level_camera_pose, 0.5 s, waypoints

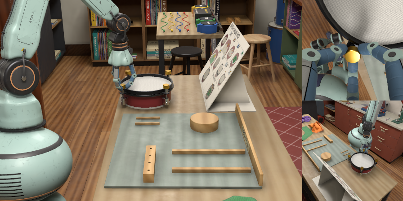R -130 588 1597, 1 100 1, 62 0 -78, 20, tips 0 -18 146, 16 9 146, -15 9 146. Base. Camera 1538, -1 38 93, 100 3 0
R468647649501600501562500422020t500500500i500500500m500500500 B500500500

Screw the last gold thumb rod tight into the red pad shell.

R468647649501600501513501401005t500511495i486493493m513491493
